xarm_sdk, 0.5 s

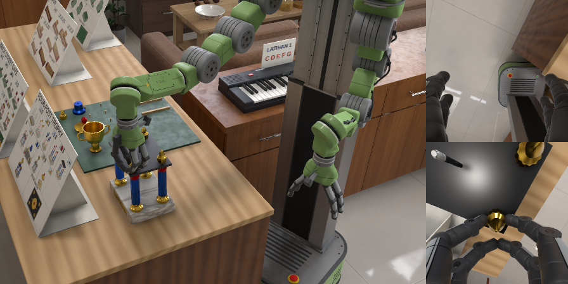R 687 -211 974, 0 0 -100, -6 100 0, 21, tips 19 -19 146, 18 18 146, -18 6 142, -18 -6 142. L 383 252 908, 0 0 -100, 0 -100 0, 126, tips 18 74 147, 18 -74 147, -18 -74 147, -18 74 147. Base. Camera 1532 731 1956, -65 -49 -58, -63 78 4
right.set_servo_cartesian([686.8, -210.5, 973.8, 180.0, -0.3, -176.8])
right.set_gripper_position(139)
right.move_thumb(18.6, -18.9, 146.1)
right.move_index(18.4, 17.7, 145.9)
right.move_middle(-18.4, 6.1, 142.3)
right.move_ring(-18.4, -5.6, 142.3)
left.set_servo_cartesian([383.4, 251.9, 908.0, -180.0, 0.1, 0.0])
left.set_gripper_position(850)
left.move_thumb(18.4, 74.0, 146.6)
left.move_index(18.4, -74.1, 146.5)
left.move_middle(-18.4, -74.1, 146.5)
left.move_ring(-18.4, 74.1, 146.5)
base.move(0.0, 0.0, 0.0)

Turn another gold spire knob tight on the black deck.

right.set_servo_cartesian([678.5, -227.3, 973.9, 180.2, 0.0, -243.6])
right.set_gripper_position(38)
right.move_thumb(18.5, -5.5, 141.0)
right.move_index(18.4, -2.0, 137.9)
right.move_middle(-18.4, -1.0, 138.9)
right.move_ring(-18.4, 1.9, 138.9)
left.set_servo_cartesian([383.5, 252.2, 907.8, -180.0, 0.1, 0.0])
base.move(0.1, 0.0, 0.0)
